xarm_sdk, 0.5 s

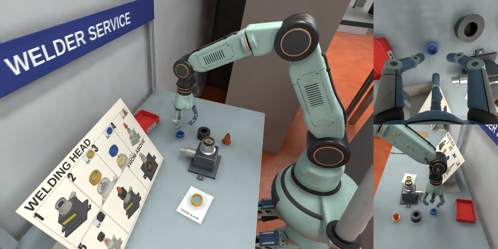R 484 -50 96, 1 -1 -100, -73 68 -1, 52, tips 0 -34 147, 29 17 147, -29 17 147. Base. Camera 281 631 667, 20 -75 -64, -95 -30 6
arm.set_servo_cartesian([484.0, -49.8, 96.0, -179.2, 0.1, -133.0])
arm.set_gripper_position(310)
arm.move_thumb(0.0, -34.1, 146.5)
arm.move_index(29.2, 16.8, 146.7)
arm.move_middle(-29.1, 17.1, 146.6)
base.move(0.0, 0.0, 0.0)

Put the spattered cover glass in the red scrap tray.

arm.set_servo_cartesian([419.1, 3.4, 170.2, -179.5, -0.1, -133.0])
arm.set_gripper_position(312)
arm.move_thumb(0.0, -34.2, 146.5)
arm.move_index(29.2, 17.5, 146.7)
arm.move_middle(-29.2, 17.3, 146.5)
